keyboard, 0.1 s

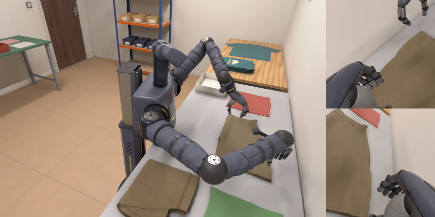R 513 696 666, 0 100 0, 66 0 75, 48, tips 15 15 125, 21 78 126, 4 78 125, -13 78 122, -27 80 109. L 425 645 959, 0 100 0, -89 0 45, 48, tips 15 -15 124, 21 -78 125, 4 -78 125, -13 -78 122, -27 -80 110. Base. Camera 819, 1 54 84, 100 -2 0

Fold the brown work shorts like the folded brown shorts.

R> x1 B 0 0 3.2
